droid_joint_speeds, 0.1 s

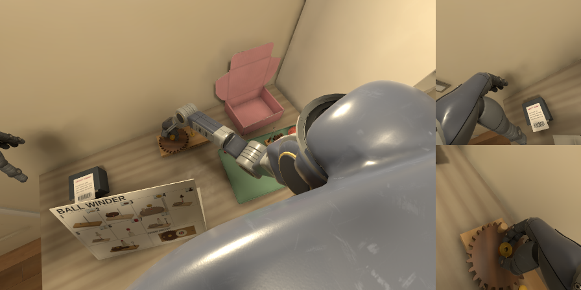R joints 12 28 -33 57 26 -49 -8, 569 -89 64, -11 9 -99, 93 35 -7, 25, tips 15 27 125, 24 67 126, 6 67 125, -10 40 66, -22 39 60. L joints 53 53 -48 107 40 -99 18, 508 290 390, 0 0 -100, -100 0 0, 96, tips 15 12 123, 21 -106 124, 4 -106 125, -13 -107 122, -28 -104 102. Torso joints 734. Base. Head -33 62. Camera 88 -34 796, 39 -26 -88, -55 -84 0

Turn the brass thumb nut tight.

[-0.49, -0.29, 0.61, 0.29, -1.25, 0.03, 1.56, 0.92, -0.001, 0.057, -0.020, -0.011, -0.034, -0.011, -0.010, -0.032, -0.012, 0.000, 0.000, 0.000, 0.000, 0.000, 0.000, 0.00, 0.03, 0.02, 0.00, 0.02, -0.02, 0.00, 0.00, 0.000, 0.000, 0.000, 0.000, 0.000, 0.000, 0.000, 0.000, 0.000, 0.000, 0.000, 0.000, 0.000, 0.000, 0.000, -0.011, 0.000, 0.000, 0.00, 0.00, 0.00]
